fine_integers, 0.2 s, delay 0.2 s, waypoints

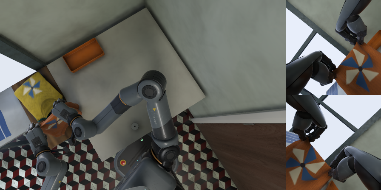R 574 -39 1027, 49 -7 -87, 87 12 48, 0, tips 17 34 124, 24 50 125, 6 50 126, -13 47 121. L 584 99 1026, 51 2 -86, -80 37 -47, 0, tips 14 -43 121, 24 -56 125, 6 -57 126, -13 -48 121. Base. Camera 222 -233 2049, 9 -10 -99, -77 -64 0
57377,-3923,102710,17941,19960,3928,0,1675,3423,12356,2372,5003,12480,560,5007,12579,-1259,4734,12123,58424,9940,102643,-15027,21923,-3888,0,1423,-4309,12134,2432,-5643,12514,560,-5688,12585,-1263,-4782,12128,0,0,0

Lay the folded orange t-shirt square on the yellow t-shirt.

60194,-4184,101710,18147,19717,3843,7,2312,7529,10168,2170,2476,11165,560,3554,11756,-1219,4808,12042,60921,10064,101643,-14747,22141,-4040,0,2281,-7617,10186,2245,-3181,11327,560,-4151,11778,-1279,-4867,12130,1,0,2
